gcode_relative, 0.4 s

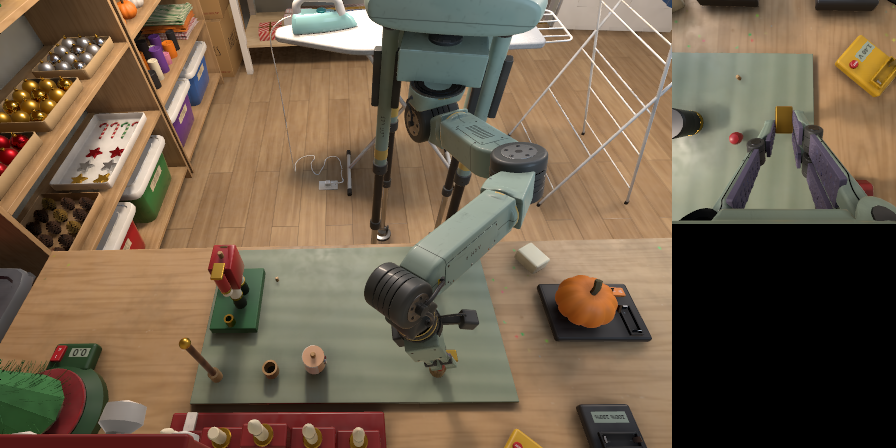R 820 74 964, -8 38 -92, 97 23 1, 21. Camera 1089 -25 1651, -59 -18 -78, -23 97 -4

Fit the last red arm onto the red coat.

G91 G1 X-7.7 Y-18.2 Z39.7 A0.4 B-1.2 C-4.4 S9.4
